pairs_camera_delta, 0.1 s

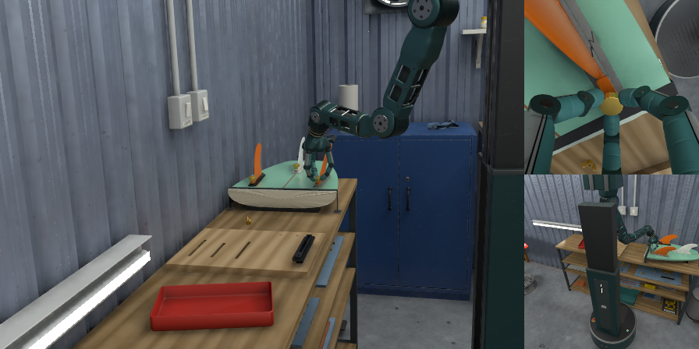R 192 7 2037, 5 97 22, 24 20 -95, 20, tips 0 -18 151, 15 9 151, -16 9 151. Base. Camera 587, -4 -97 -22

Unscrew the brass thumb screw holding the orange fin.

position x=+0 y=-1 z=+1 rotation rx=-0.5 ry=-12.1 rz=-2.5 grip=+1 thumb thumb_x=+0 thumb_y=-2 thumb_z=+0 index index_x=+1 index_y=+1 index_z=+0 middle middle_x=-1 middle_y=+0 middle_z=+0 | base forward=+0 left=+0 turn_left=+0.0
